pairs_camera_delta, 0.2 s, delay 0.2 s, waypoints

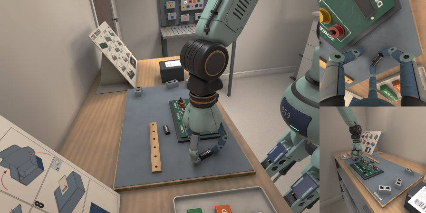R 113 116 533, 10 85 52, 49 41 -77, 50, tips 0 -33 147, 28 17 146, -29 17 147. Base. Camera 417, -9 -85 -52

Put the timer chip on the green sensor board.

position x=+0 y=+0 z=+0 rotation rx=+0.1 ry=+0.7 rz=+0.6 grip=-10 thumb thumb_x=+0 thumb_y=+5 thumb_z=+0 index index_x=-4 index_y=-2 index_z=+0 middle middle_x=+4 middle_y=-3 middle_z=+0 | base forward=-1 left=-1 turn_left=+0.0
